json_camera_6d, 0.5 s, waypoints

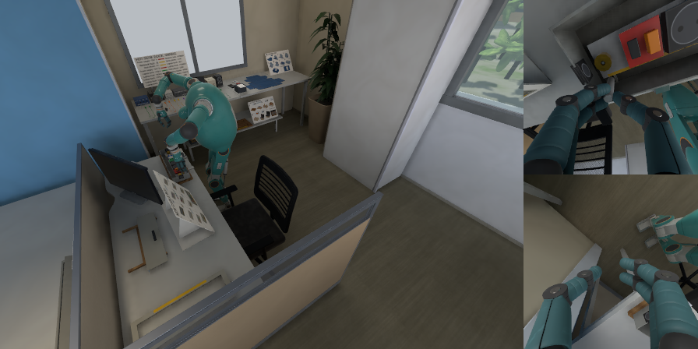R -846 -431 1921, 2 75 66, 98 13 -17, 25, tips 0 -22 146, 12 21 146, -12 20 146. L -551 -39 1555, 18 76 62, -10 -62 78, 3, tips 0 11 145, 12 -8 147, -12 -11 146. Base. Camera 1815, -3 -75 -66
{"right": {"position": [-0.846, -0.431, 1.921], "rotation": [0.216, -0.648, 0.730, 0.976, 0.129, -0.174], "gripper": 0.025, "thumb": [0.000, -0.022, 0.146], "index": [0.012, 0.021, 0.146], "middle": [-0.012, 0.020, 0.146]}, "left": {"position": [-0.551, -0.039, 1.555], "rotation": [-0.980, 0.197, 0.036, -0.095, -0.618, 0.781], "gripper": 0.003, "thumb": [0.000, 0.011, 0.145], "index": [0.012, -0.008, 0.147], "middle": [-0.012, -0.011, 0.146]}, "base": [0.000, 0.000, 0.000]}

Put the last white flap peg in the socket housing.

{"right": {"position": [-0.846, -0.431, 1.921], "rotation": [0.216, -0.648, 0.731, 0.976, 0.129, -0.174], "gripper": 0.024, "thumb": [0.000, -0.021, 0.146], "index": [0.012, 0.021, 0.146], "middle": [-0.012, 0.021, 0.146]}, "left": {"position": [-0.551, -0.035, 1.559], "rotation": [-0.980, 0.196, 0.036, -0.095, -0.618, 0.781], "gripper": 0.000, "thumb": [0.000, 0.005, 0.143], "index": [0.012, -0.004, 0.146], "middle": [-0.012, -0.006, 0.144]}, "base": [0.000, 0.000, 0.000]}
